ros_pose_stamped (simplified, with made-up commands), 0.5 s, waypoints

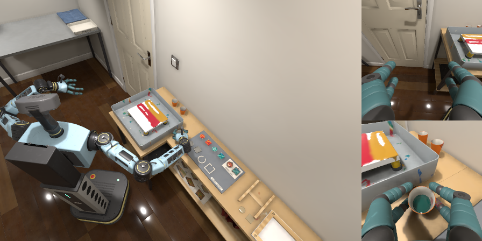R 327 -641 53, 80 21 -56, 26 -97 0, 29, tips 19 -24 129, 19 21 129, -19 27 131, -19 -28 131. L 508 137 197, 64 -57 -52, -67 -74 0, 100, tips 19 58 131, 19 -58 131, -19 -58 131, -19 58 131. Base. Camera -420 -643 1174, 61 0 -79, 11 -99 8
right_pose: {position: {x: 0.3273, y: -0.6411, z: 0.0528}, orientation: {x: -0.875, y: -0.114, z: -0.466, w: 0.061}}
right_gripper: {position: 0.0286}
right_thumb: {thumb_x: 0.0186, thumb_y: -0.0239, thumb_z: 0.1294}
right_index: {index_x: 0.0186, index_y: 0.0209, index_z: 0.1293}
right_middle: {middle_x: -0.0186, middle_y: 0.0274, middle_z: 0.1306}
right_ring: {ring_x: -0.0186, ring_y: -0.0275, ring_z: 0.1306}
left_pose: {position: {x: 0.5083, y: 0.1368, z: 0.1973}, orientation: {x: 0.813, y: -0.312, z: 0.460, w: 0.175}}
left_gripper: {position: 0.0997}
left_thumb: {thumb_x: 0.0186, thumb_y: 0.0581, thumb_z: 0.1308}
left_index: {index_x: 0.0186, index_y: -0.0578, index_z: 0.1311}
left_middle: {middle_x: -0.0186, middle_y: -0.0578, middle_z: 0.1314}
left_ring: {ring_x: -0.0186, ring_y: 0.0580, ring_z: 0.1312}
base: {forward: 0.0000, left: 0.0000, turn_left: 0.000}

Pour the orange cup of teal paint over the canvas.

right_pose: {position: {x: 0.3273, y: -0.6384, z: 0.0962}, orientation: {x: -0.876, y: -0.114, z: -0.466, w: 0.059}}
right_gripper: {position: 0.0375}
right_thumb: {thumb_x: 0.0186, thumb_y: -0.0269, thumb_z: 0.1314}
right_index: {index_x: 0.0186, index_y: 0.0269, index_z: 0.1313}
right_middle: {middle_x: -0.0186, middle_y: 0.0264, middle_z: 0.1314}
right_ring: {ring_x: -0.0186, ring_y: -0.0265, ring_z: 0.1316}
left_pose: {position: {x: 0.5085, y: 0.1377, z: 0.1970}, orientation: {x: 0.812, y: -0.314, z: 0.459, w: 0.176}}
left_gripper: {position: 0.1000}
left_index: {index_x: 0.0186, index_y: -0.0581, index_z: 0.1310}
left_middle: {middle_x: -0.0186, middle_y: -0.0579, middle_z: 0.1313}
left_ring: {ring_x: -0.0186, ring_y: 0.0581, ring_z: 0.1311}
base: {forward: 0.0000, left: 0.0001, turn_left: 0.000}
